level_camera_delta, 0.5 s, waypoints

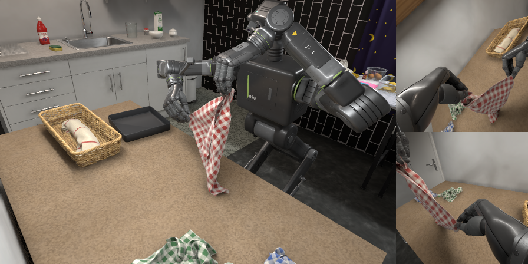R -23 414 824, 56 72 -42, -54 -6 -84, 0, tips 15 43 125, 21 54 126, 5 47 125, -12 47 121, -28 49 110. L 81 251 694, -17 98 -6, 94 18 31, 0, tips 17 -42 125, 21 -54 127, 3 -48 126, -13 -47 121, -28 -49 109. Base. Camera 603, 2 50 87, 100 -4 0

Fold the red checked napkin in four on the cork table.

R476454529510502522500t501517493i499489496m500496498r500500500l500500500 L504504504500500500501t500484494i498514495m501506496r500499500l500500500 B500500500
